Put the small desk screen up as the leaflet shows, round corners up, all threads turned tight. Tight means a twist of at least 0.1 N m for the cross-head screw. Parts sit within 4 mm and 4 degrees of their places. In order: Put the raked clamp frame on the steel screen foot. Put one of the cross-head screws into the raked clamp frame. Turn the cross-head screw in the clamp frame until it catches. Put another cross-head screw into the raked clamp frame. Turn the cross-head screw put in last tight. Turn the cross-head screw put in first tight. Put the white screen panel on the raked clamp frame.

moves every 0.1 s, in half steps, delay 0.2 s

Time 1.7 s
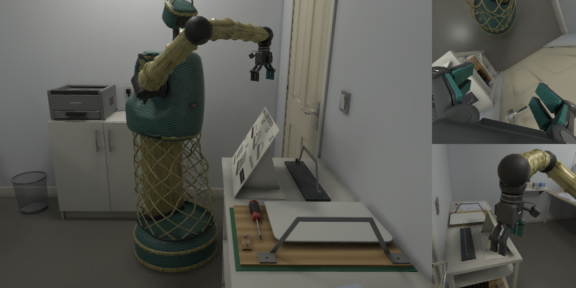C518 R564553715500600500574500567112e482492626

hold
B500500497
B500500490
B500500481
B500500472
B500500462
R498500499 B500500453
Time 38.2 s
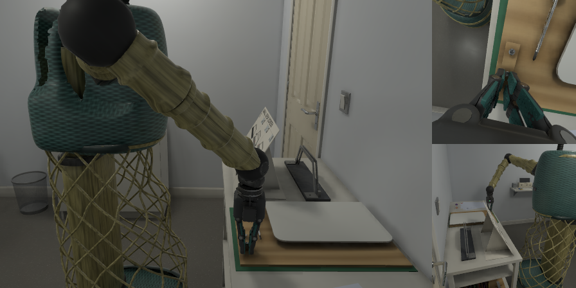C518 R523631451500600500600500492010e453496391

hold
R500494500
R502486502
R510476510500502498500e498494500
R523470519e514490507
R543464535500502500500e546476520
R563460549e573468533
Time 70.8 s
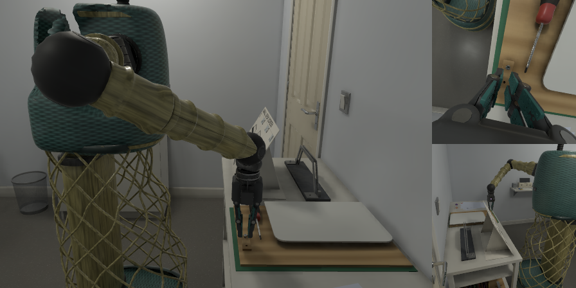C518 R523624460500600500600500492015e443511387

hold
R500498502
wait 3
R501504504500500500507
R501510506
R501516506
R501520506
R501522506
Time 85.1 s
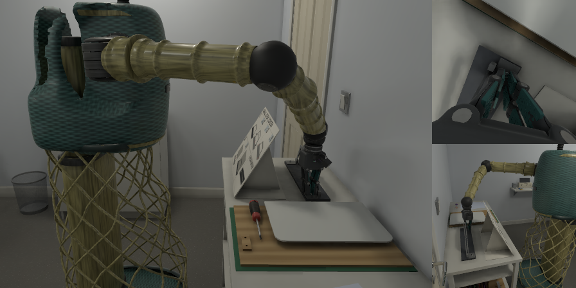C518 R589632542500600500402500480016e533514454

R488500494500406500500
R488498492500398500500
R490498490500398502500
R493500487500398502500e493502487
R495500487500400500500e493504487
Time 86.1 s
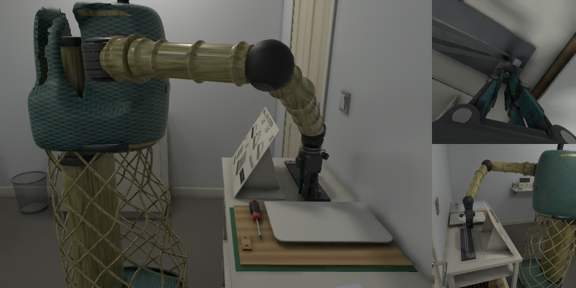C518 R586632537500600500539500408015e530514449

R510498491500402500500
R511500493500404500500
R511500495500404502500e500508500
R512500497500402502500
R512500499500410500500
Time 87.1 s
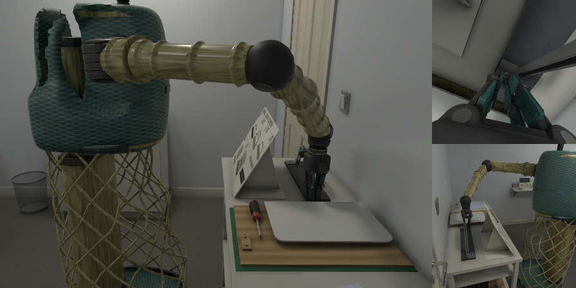C518 R591632534500600500598500519015e530514449

R498498500500514500500
R492500502500546500500
R488500503500580498500
R487500505500594498500
R487500507500598500500e497502495
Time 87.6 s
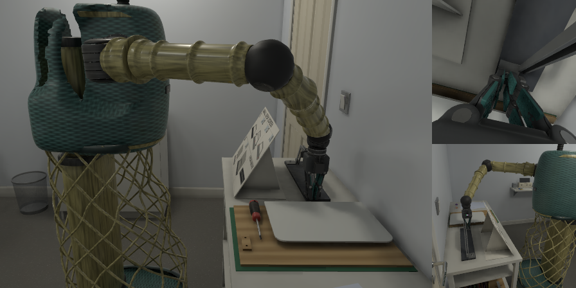C518 R589632534500600500599500486010e530513449

R490500509500600500500e500504500
R490500510500600500500e500500500
R492500512500598500500e503500505
R495500513502598500500e503502505
R497500515502598500500e503506505
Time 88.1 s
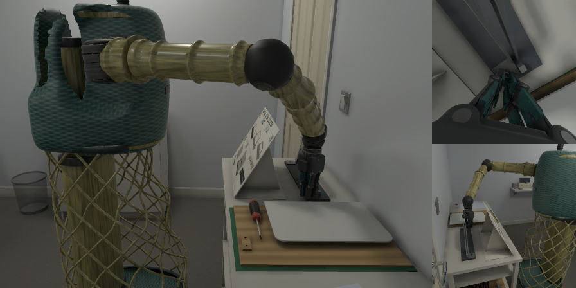C518 R586632536500600499548499412010e530513449

R502500516500598500500
R504500516500600500500
R506500515502602498500
R509500512502602498500
R511500512500602498500e504504507
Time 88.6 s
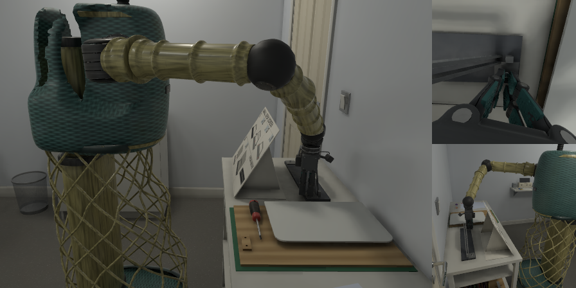C518 R586632540500600500457500410010e532513452

R512500509500602498500e503510505
R514500507500602498500e504502507
R512500506500578498500e504498507
R507500503500538498500
hold
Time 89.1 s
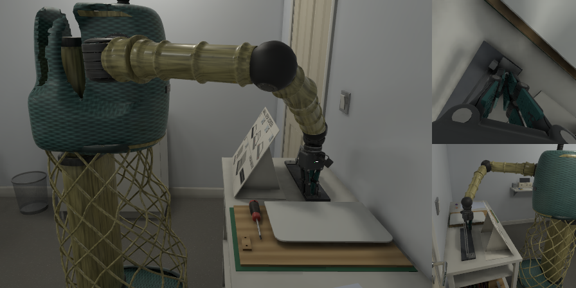C518 R589632542500600500403499477010e533515454

hold
R500498500500496500510
R498498500500486500505
R493498497500452500500
R488500494500416500500
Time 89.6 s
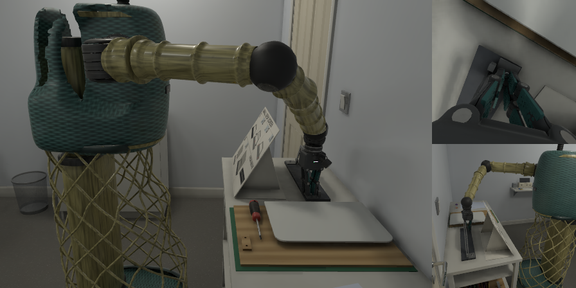C518 R589632543500600500403500477019e533514454

R488500492500400500500
R490500492500398500500
R491500490500398502500
R493500487500398502500e493502487
R495500487500400500500e493502487
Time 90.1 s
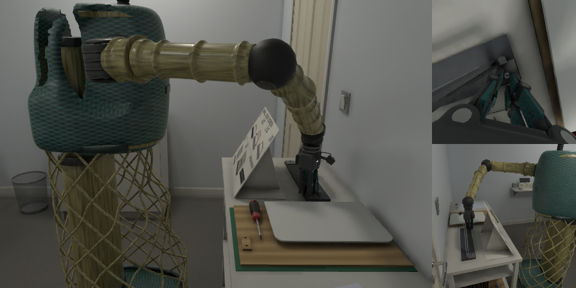C518 R587632540500600500456500410015e532513452

R499500486500402500500e493502487
R503500487500402502500e493504487
R504502489500402502500e497500495
R506500488500402500500e497496495
R508498490500402500500e497498495
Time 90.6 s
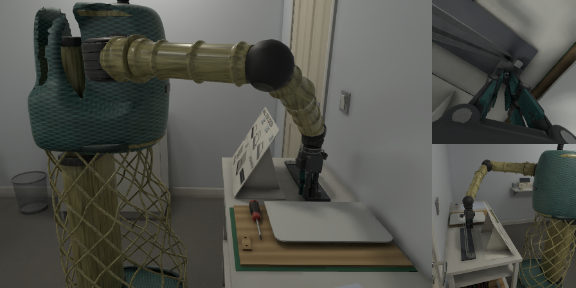C518 R586632537500600500547500412015e530514449

R510498491500404500500e500500500
R511500493500402500500e500502500
R514500497500402500500e500502500
R514500499500402502500e503504505
R508500500500424502500e503504505
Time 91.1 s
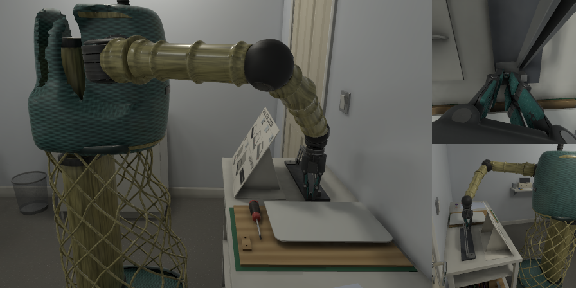C518 R590632534500600500599500484015e530514449

R504500501500464500500e500502500
hold
R500498502
hold
R500498502500502500485
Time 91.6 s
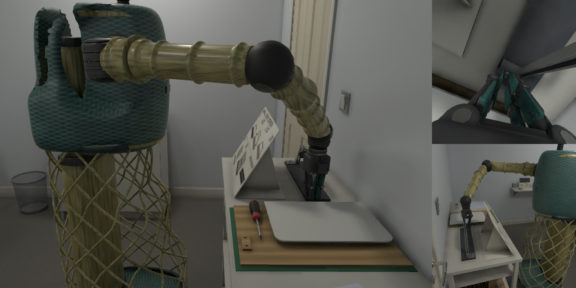C518 R591632534500600500598500519015e530514449

R500500500500506500500
R496500499500528498500
R492500500500564498500
R488500501500588500500
R487500505500598500500
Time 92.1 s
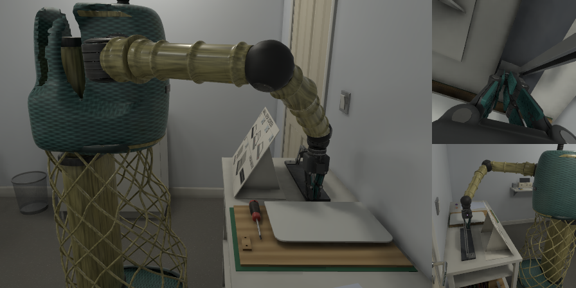C518 R590632535500600500600500494010e530514449

R487500507500598500500e500500500
R490500509500596500500e500502500
R490500510500598500500e500502500
R492500512500598500500e503504505
R495500513500598500500
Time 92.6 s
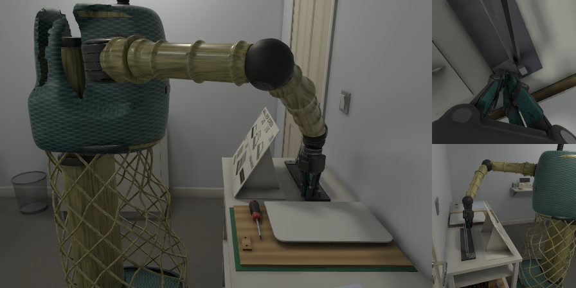C518 R587632536500600500556500417010e530513449

R497500515500598500500
R499500515500598500500
R502500516502600500500
R506500515502602498500e503508505
R507500513500602498500
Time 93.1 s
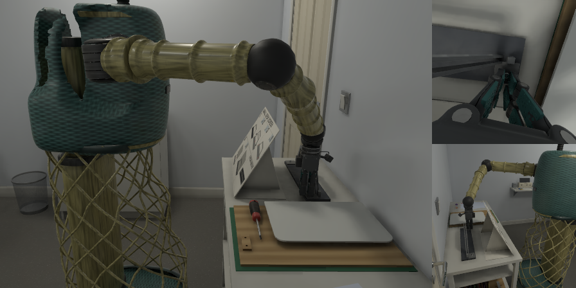C518 R586632540500600500466500406010e532513452

R509500512500600500500
R510500510502600500500
R512500508502594498500
R507500505500560498500
R503500503
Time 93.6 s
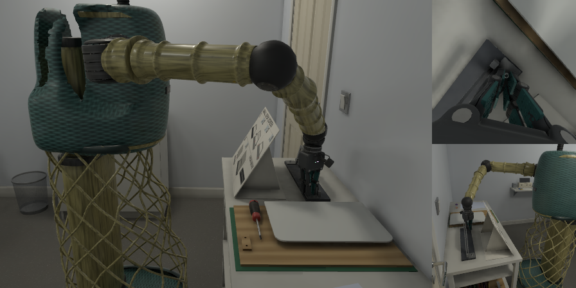C518 R589632542500600500404500472010e533514454

hold
hold
R498498502502496500510
R498498502502486500505
R494498499500450500500
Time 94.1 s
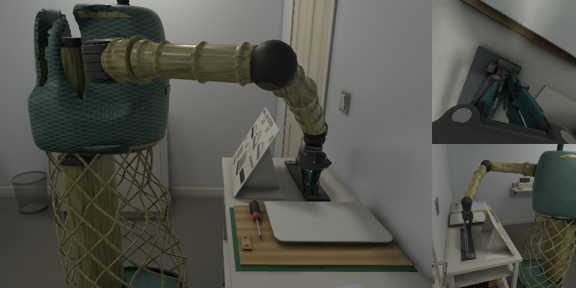C518 R589632542500600500402500481014e533514455

R491500496500416500500e496502493
R490500492500402500500e493506485
R489500488500398500500
R489500488500398500500
R493500489500398500500
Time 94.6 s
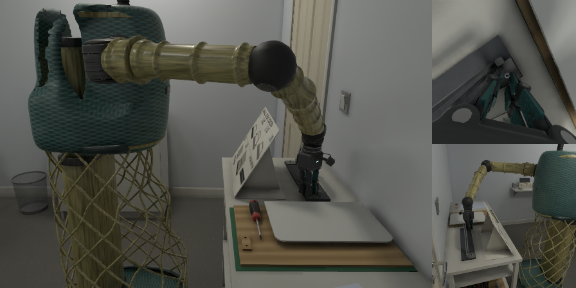C518 R587632541500600500439500420015e532514452

R497500488500398502500
R499500486500400502500
R501500485500402500500
R503500487500402500500e496504493
R508500488500402500500e496508493
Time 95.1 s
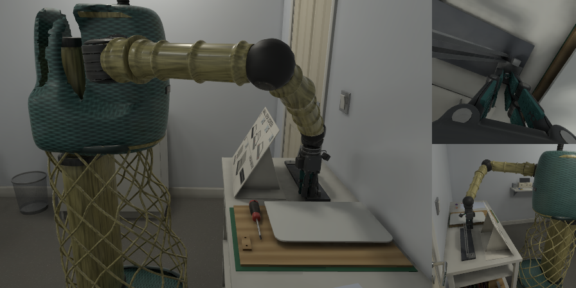C518 R586632537500600500530500405015e531513450

R510500490500402500500
R510500491500404500500
R511498493500404500500
R512498497500402500500
R514500499498402500500e503506505
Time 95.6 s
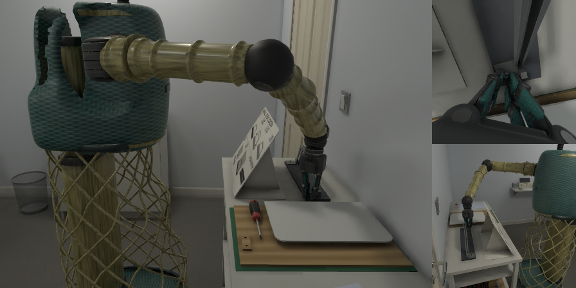C518 R589632535500600500594500466015e530513449

R510500500498424500500
R504500501500464500500
hold
hold
R500500502500504500485
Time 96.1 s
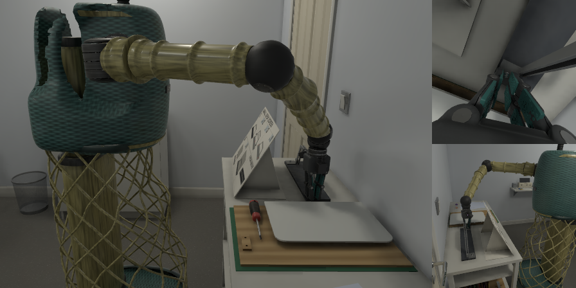C518 R591632534500600500598500519015e530514449

R498500500500514500500
R494498501500546500500
R490498502500580500500
R487498505500594500500
R487498507500598500500
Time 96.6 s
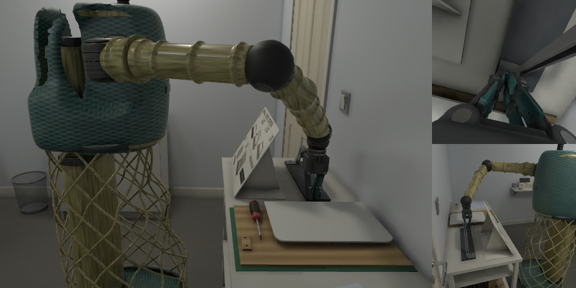C518 R589632534500600500599500485010e530514449

R490498509500598500500e500500500
R490498510500598500500e500502500
R492498512500598498500e500502500
R495498513500598498500
R497498515500598500500
